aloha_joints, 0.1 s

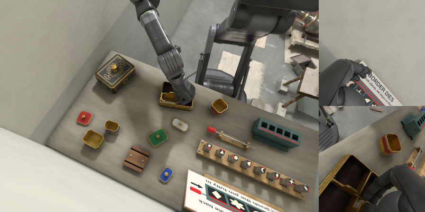R joints 14 57 -28 107 72 -70 -63, 365 -305 844, 14 -24 -96, 8 97 -24, 0, tips 15 38 124, 24 52 125, 6 53 124, -10 42 56, -22 42 51. L joints 9 27 12 105 92 -47 34, 502 244 1104, 27 -96 1, -96 -27 -4, 96, tips 15 12 123, 21 -106 124, 4 -106 125, -13 -107 122, -28 -104 102. Torso joints 367. Base. Camera 735 -352 1580, -40 -3 -91, -14 99 3
[0.151, 0.464, 0.207, 1.824, 1.611, -0.816, 0.595, 1.00, 0.015, 0.012, 0.123, 0.021, -0.106, 0.124, 0.004, -0.106, 0.125, -0.013, -0.107, 0.122, -0.028, -0.104, 0.102, 0.250, 0.999, -0.495, 1.869, 1.265, -1.226, -1.094, 0.00, 0.015, 0.038, 0.124, 0.024, 0.052, 0.125, 0.006, 0.053, 0.124, -0.010, 0.042, 0.056, -0.022, 0.042, 0.051, 0.367, 0.000, 0.000, 0.000]

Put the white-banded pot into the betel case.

[0.151, 0.464, 0.207, 1.824, 1.611, -0.816, 0.596, 1.00, 0.015, 0.012, 0.123, 0.021, -0.106, 0.124, 0.004, -0.106, 0.125, -0.013, -0.107, 0.122, -0.028, -0.104, 0.102, 0.251, 0.999, -0.495, 1.868, 1.263, -1.226, -1.095, 0.00, 0.015, 0.040, 0.124, 0.024, 0.051, 0.125, 0.006, 0.052, 0.124, -0.010, 0.043, 0.056, -0.021, 0.041, 0.051, 0.367, 0.000, 0.000, 0.000]
